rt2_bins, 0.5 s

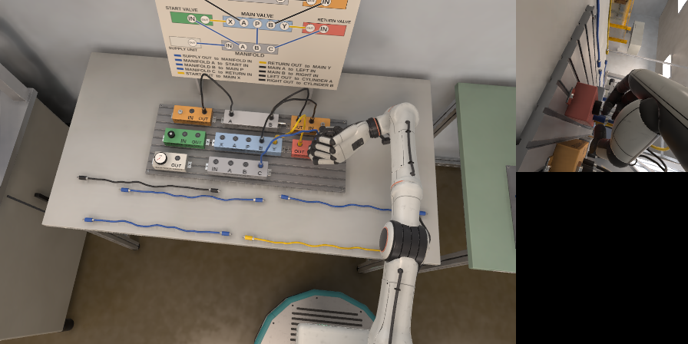R 759 185 63, 32 83 -45, -92 39 6, 9, tips 24 45 154, 25 89 156, 9 62 104, -14 58 91, -31 57 81. Base. Camera 236 308 1230, 32 3 -95, 10 -100 0

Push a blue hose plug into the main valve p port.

0 117 104 151 127 139 119 240 128 128 128 128 128 128 128 128 128 128 127 129 128 127 130 128 128 128
